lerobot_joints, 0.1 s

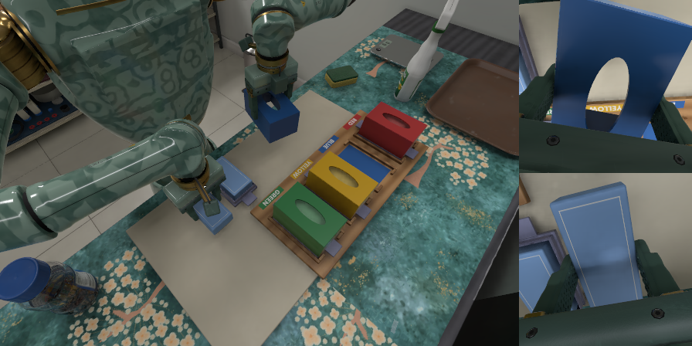R joints 93 36 -94 117 -132 104 49, 423 -122 88, 0 -1 -100, 1 -100 1, 56. L joints 93 45 -81 134 129 -119 112, 361 154 159, -1 0 -100, 29 96 0, 82. Torso joints 265. Base. Camera 701 -209 609, -41 38 -83, 71 71 -2
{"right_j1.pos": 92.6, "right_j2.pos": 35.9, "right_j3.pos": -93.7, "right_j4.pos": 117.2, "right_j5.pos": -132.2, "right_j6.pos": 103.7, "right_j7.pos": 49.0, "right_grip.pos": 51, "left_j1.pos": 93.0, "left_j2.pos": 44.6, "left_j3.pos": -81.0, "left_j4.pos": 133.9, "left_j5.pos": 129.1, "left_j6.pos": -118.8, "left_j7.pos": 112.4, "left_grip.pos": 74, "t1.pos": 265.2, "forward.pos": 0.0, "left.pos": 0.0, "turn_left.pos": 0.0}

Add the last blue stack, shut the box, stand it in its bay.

{"right_j1.pos": 92.4, "right_j2.pos": 33.6, "right_j3.pos": -93.6, "right_j4.pos": 117.5, "right_j5.pos": -132.8, "right_j6.pos": 104.4, "right_j7.pos": 51.2, "right_grip.pos": 45, "left_j1.pos": 92.9, "left_j2.pos": 44.7, "left_j3.pos": -80.9, "left_j4.pos": 134.0, "left_j5.pos": 129.1, "left_j6.pos": -118.8, "left_j7.pos": 112.3, "left_grip.pos": 65, "t1.pos": 265.2, "forward.pos": 0.0, "left.pos": 0.1, "turn_left.pos": 0.0}
